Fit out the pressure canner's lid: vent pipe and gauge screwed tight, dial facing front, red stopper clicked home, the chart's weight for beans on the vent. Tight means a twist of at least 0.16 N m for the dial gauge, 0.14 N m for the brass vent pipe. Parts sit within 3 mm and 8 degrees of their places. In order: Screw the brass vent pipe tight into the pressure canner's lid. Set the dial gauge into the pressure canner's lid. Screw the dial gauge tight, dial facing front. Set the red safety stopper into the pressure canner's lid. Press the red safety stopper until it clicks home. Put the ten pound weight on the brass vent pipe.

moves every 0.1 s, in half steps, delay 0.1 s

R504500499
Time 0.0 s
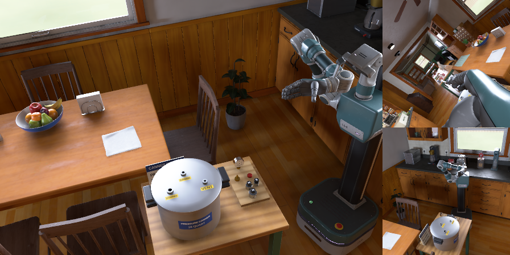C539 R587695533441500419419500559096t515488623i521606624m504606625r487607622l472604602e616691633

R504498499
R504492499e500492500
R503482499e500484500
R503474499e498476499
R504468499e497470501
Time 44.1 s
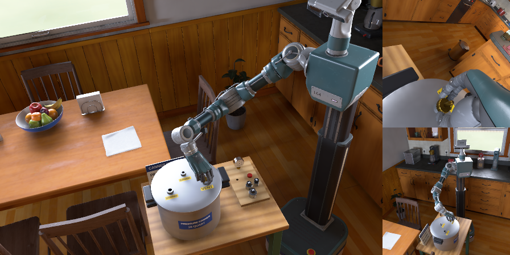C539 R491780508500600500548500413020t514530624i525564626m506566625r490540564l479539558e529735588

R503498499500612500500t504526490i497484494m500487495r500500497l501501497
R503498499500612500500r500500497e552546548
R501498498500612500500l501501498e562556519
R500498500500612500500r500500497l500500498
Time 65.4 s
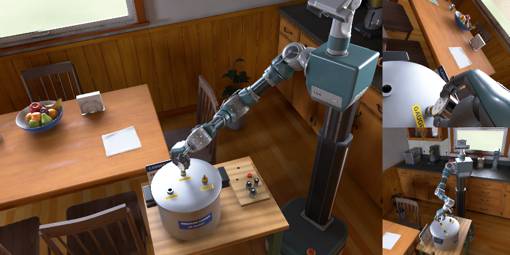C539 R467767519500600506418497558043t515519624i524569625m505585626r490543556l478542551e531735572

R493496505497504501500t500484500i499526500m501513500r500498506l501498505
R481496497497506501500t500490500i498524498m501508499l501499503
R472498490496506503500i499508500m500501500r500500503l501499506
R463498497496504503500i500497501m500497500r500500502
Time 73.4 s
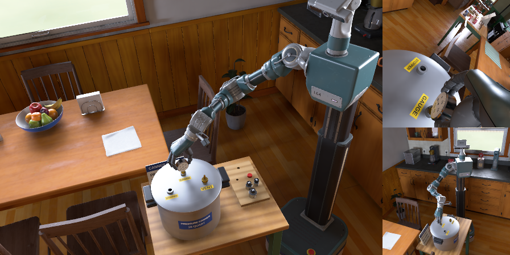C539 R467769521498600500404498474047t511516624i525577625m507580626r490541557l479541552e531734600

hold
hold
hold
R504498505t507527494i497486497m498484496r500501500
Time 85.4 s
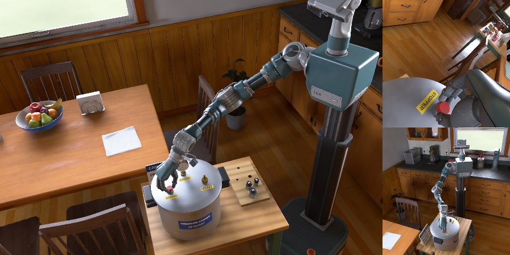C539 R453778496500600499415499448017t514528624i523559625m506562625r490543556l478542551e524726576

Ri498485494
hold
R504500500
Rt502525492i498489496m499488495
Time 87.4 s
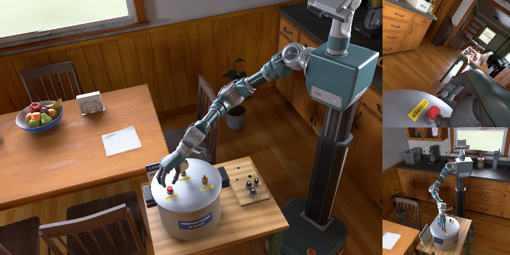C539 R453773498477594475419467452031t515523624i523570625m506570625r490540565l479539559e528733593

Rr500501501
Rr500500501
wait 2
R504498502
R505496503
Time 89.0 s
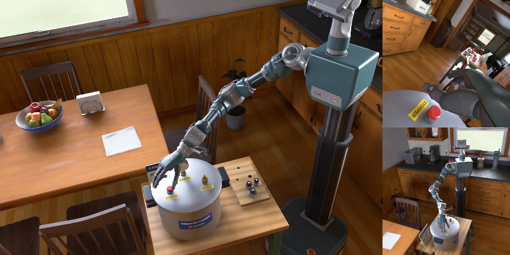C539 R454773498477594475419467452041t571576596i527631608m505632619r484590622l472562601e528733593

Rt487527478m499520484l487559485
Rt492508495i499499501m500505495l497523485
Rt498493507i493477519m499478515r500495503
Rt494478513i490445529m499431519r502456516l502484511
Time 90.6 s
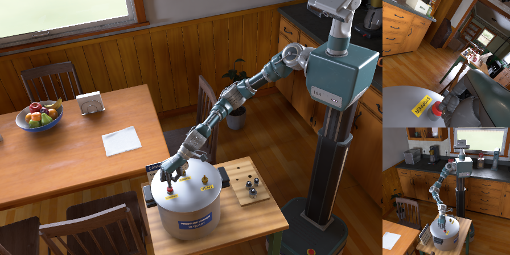C539 R454777498475593473419465452000t521544580i518546624m506544575r490540566l477539560e530735592

R504552500i500502501
R504552500i499503501
R503554499
hold
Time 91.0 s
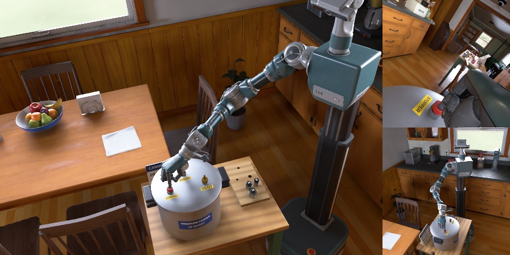C539 R454778498474592472420463453000t521544580i517547624m506544575r490540566l477539560e531736592

hold
Ri499503501
Ri499504501
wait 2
R504528500
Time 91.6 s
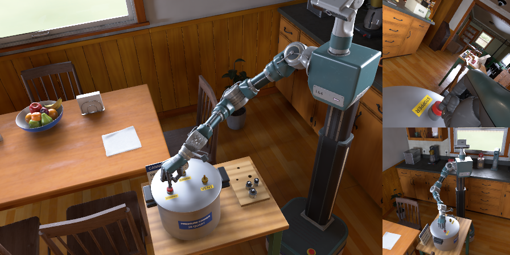C539 R454778498474592472420463453000t521544580i518545624m506544575r490540566l477539560e531736591

R506500501
R515466506i499505502
R528434515
R537426520i500502501
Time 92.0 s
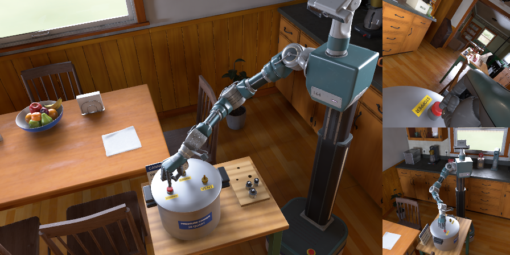C539 R456772499476594475419467452000t521544580i517550625m506544575r490540566l477539560e529734596

R539446520i500498499
R523474512
hold
R501500498i500502501
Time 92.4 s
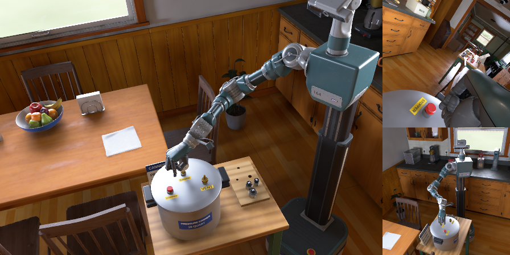C539 R460765502476594475419466452000t521544580i518546624m506544575r490540566l477539560e529732601

Ri500502501
hold
Rt500501508i499509503
Rt498492529i497528504
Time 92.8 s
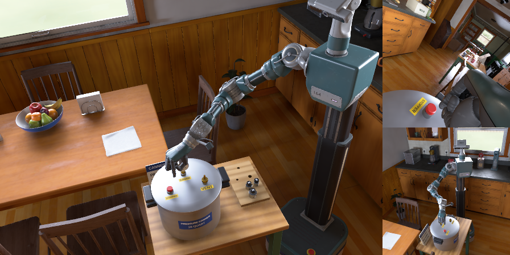C539 R460765502476594475419467452000t521544582i517549625m506544575r490540566l477539560e529732601

Rt495468542i497546502l501500500
Rt495449533i499548497
Rt496454514i500534495
Rt499472500
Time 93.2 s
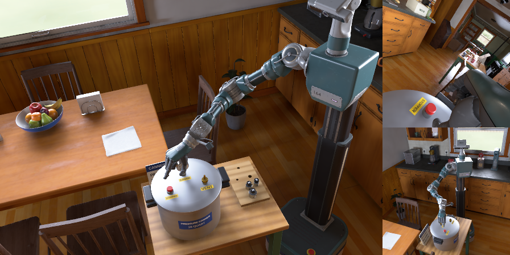C539 R460765502476594475419467452057t515499625i515598626m506544575r490540566l478539560e529732601

hold
Rt500496499
hold
R508498502t500502501i500497501
R527498509501498507500t500508501i500492501
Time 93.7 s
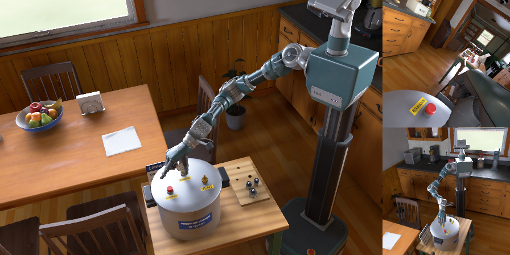C539 R460765502476594475419467452071t515488623i515605624m506544575r490540566l478539560e530732601

R548498521502494514500t500511501i500489501
R577500534503490520500t500512500i500488500e526504566
R595498543505488525500t500512500i500487500e535502579
R606500547506488528500t500512500i500487500e541502580
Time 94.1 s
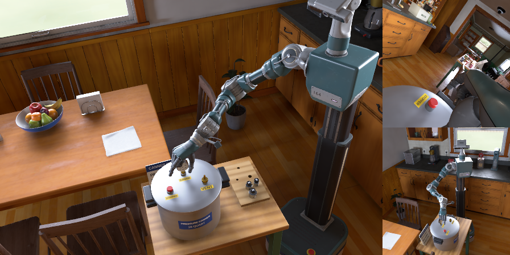C539 R471765507467591475426459447051t515501624i515591625m506544575r490540566l478539560e535734613

R608500548507488526500t500514500i500487500e544500575
R609502546510488523500t500513500i500488500
R607506545514488521500t500511500i500495500
R605514546517488516500t500502500i500495500
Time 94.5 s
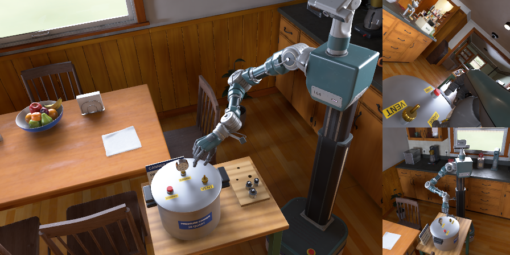C539 R493765517453585476439450439027t515517624i515575625m506544575r490540566l478539560e544733628

R601524544521488511500t500501500
R597538544525488509500t500501500l501500499e521482538
R591550541527488505500t500512498i501488498m500500498r500500498l501501498
R584562537529488501500t500502500i500498500m500500499r501500500l501500500
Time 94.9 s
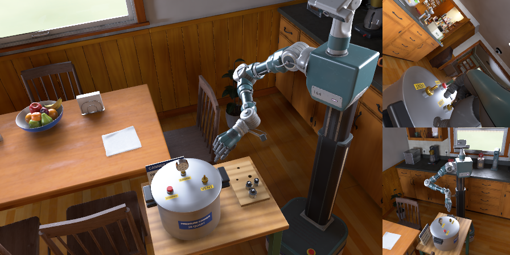C539 R513770527448584485449455426022t515520624i515572625m506544574r490540566l479539560e550731636

R579572535530488498500i500502500m500500501r500500501
R572582531531488496500i499506501m500500501r500500501l500500501
R562590528531488496500
R557594525531486496500
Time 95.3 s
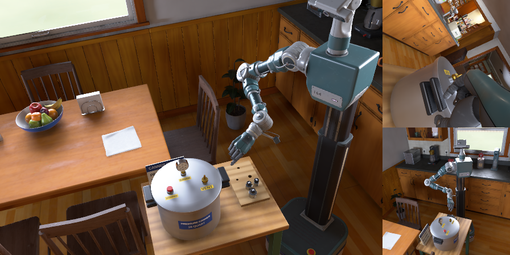C539 R529786535450587499456473414020t515522624i515571625m506544574r490540566l479539560e555734637

R552594525529486497500e514518491
R549590523524486497500
R543584521522488498500
R537568515518490500500
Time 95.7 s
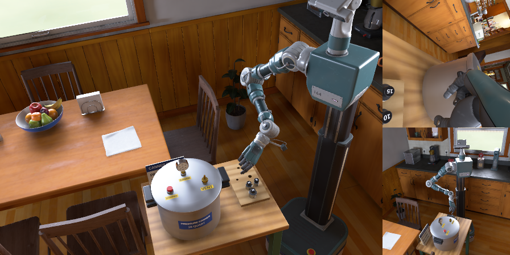C539 R539805540451587511465491407021t515522624i515572625m506544574r490540566l479539560e559739635

R532554512512490502500
R522538509508494502500
R514526507504496500500
R508512502
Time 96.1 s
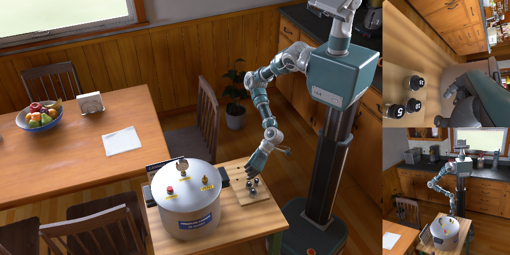C539 R545816543449585515470499405021t515522624i515572625m506544574r490540566l479539560e562742634

hold
hold
R501498498502500501500
hold
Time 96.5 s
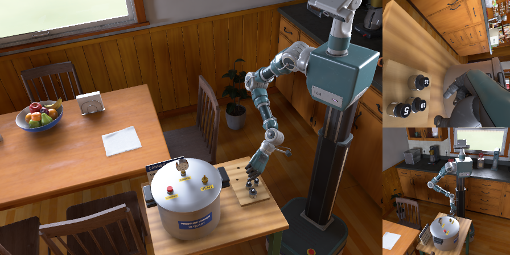C539 R545817543449585515471500404021t515522624i515572625m506544574r490540566l479539560e562742634

hold
R502500501
hold
R502504501498500495500
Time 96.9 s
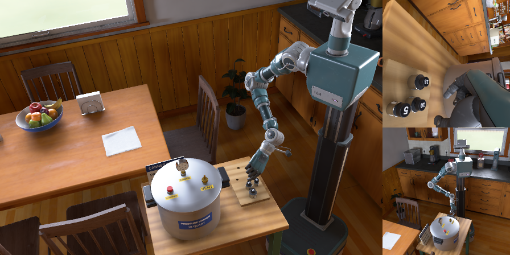C539 R545817544449585516471500404021t515522624i515572625m506544574r490540566l479539560e562742634

R500510500495502488500
R497518501494504481500
R497526501492504473500
R497530501490504472500
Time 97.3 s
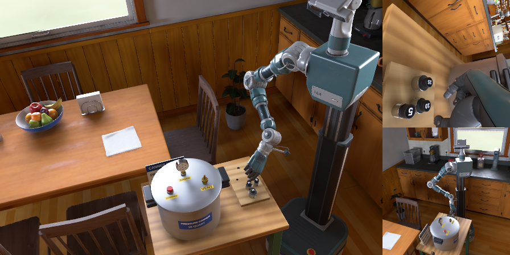C539 R545821544461591513469500405021t515522624i515572625m506544574r490540566l479539560e560740634

R497534501490504472500
R499538502493504478500
R500538500
R503530499499500497500t500506500i500495500
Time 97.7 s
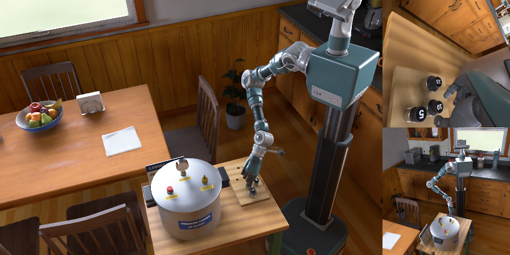C539 R545829544475596509466500406021t515522624i515572625m506544574r490540566l479539560e559740634

R503516499
R503506499i500495500
Rt500505500i500495500
Ri500495500
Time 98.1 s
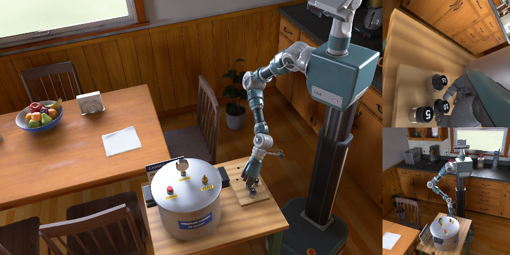C539 R545831544475597509466500406012t515528624i515566626m506544574r490540566l479539560e560741633

Rt500504500i500495500
Rt500501499i500498499
R500500500t500508497i501491497m500500499r500500499l500500499
Rt501516494i502484494m500500497r500500497l501500497
Rt502521493i504480493
Rm500500497r500500497l501500497
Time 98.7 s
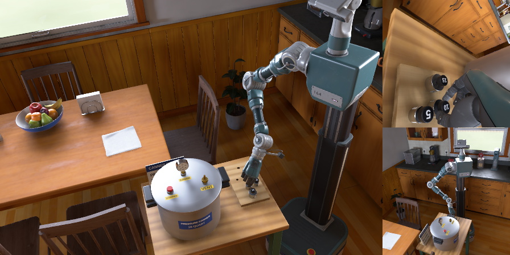C539 R545831544475597509466500406007t515531624i515563625m506544572r490540564l479539558e560741633

Ri503481493m500500497r500500497l501500497
Rm500500497r500500497
Rm500500497r500500497l500500498
R501500498m500500497r500500497l500500498
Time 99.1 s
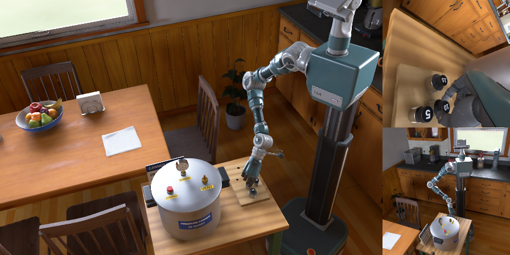C539 R545831544475597509466500406007t515531624i516562625m506544569r490540561l479539555e560741633

hold
Rm500500497r500501498l500501498
hold
R503498499
R503484499t503520493m500501498r499501499l500501499e486488504
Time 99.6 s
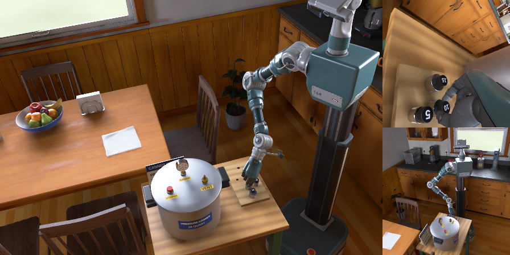C539 R545831544475597509466500406007t515531624i516562625m506544564r490541558l479540552e559741633

R503464499499500502500
R496440498494500508500
R488422496490498515500r500501499l500501499
R480408492484496521500
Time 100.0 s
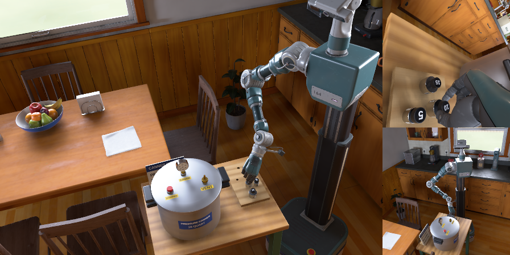C539 R544822544472596506467496406007t516531624i516562625m506545563r490542557l478541551e557736637

R469398486483496523500
R464396483486496522500
R462394482487494520500e468450515
R462396482491494518500e458444512
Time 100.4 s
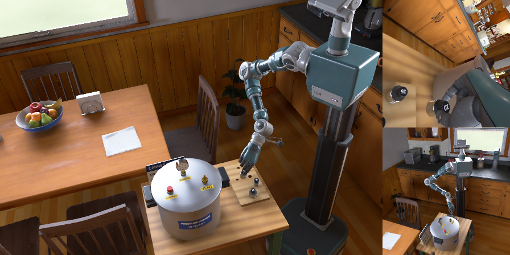C539 R536801540458591495471482406007t516531624i516562625m506545563r490542556l478542551e553727642

R462394482493494512500
R460394481497496510500
R460394481499496506500
R461396480501494503500
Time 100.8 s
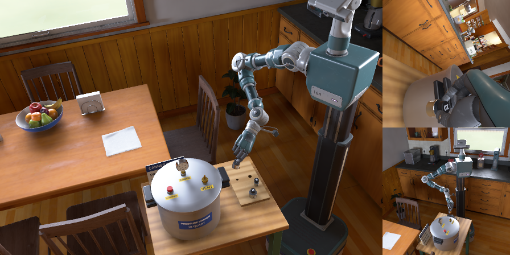C539 R527779537451586490477475406007t516531624i516562625m506545563r490542556l478542551e544715642

R459398479503494499500
R451406470507494495500
R438418459509494491500
R426446443509494487500
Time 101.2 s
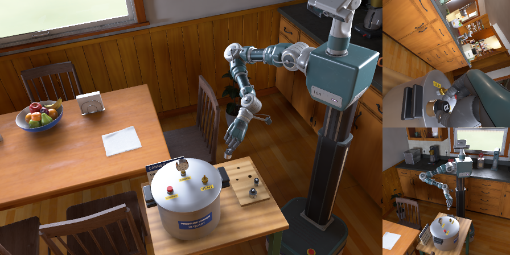C539 R517759531453588491480479404007t516531624i516562625m506545563r490542556l478542551e535705639

R421474431511494483500
R423498428513494480500
R431510430513494480500
R443512441512496481500
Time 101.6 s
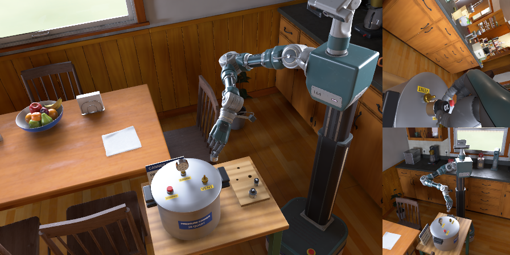C539 R500755518465594497482490402007t516531624i516562625m506545563r490542556l478542550e528715622

R456508454511496483500
R472506472508498489500
R484504483505498494500
R496500491502500496500
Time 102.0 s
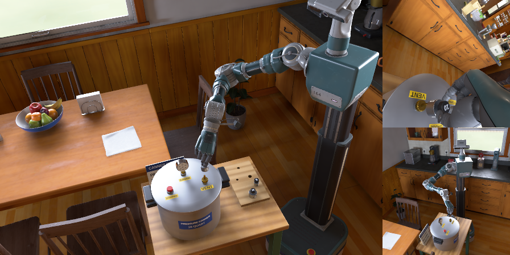C539 R492758509475597503484499401007t516531624i516562625m506545563r490542556l478542550e524718611

hold
R503498499
hold
R503500499501500503500
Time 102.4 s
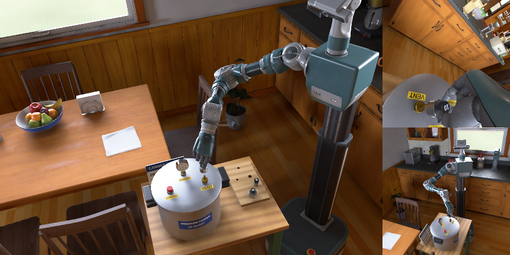C539 R491758509476597504483500401007t516531624i516562625m506545563r490542556l478542550e524719610

R508508493502500505500
R511520488502500510500
R511524488503500508500
R508524493502500505500
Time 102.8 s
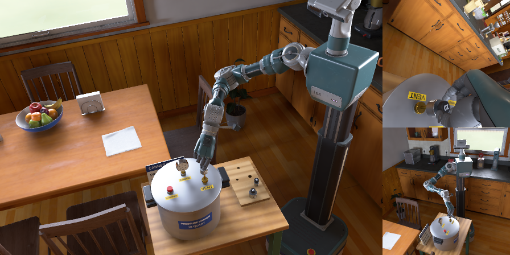C539 R492761507472596505483500401007t516531624i516562625m506545563r490542556l478542550e524721608

R505520498
R503520499
R502516501
R503516499
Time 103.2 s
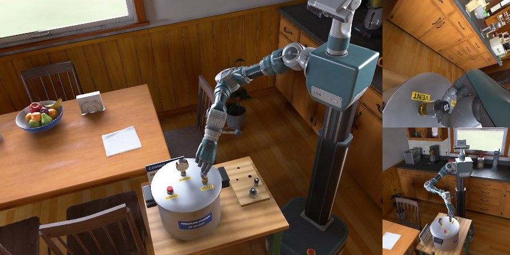C539 R492766507471596505483501401007t516531624i516562625m506545563r490542556l478542550e525723608

R503508499
hold
hold
hold
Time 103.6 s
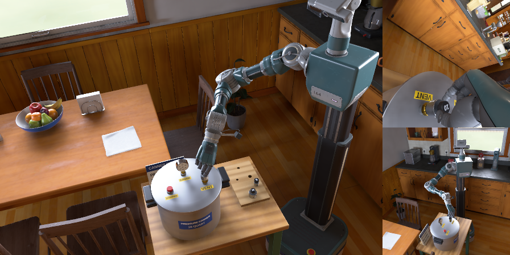C539 R492768507471596505484501401007t516531624i516562625m506545563r490542556l478542550e526723608

hold
hold
R504496500
hold
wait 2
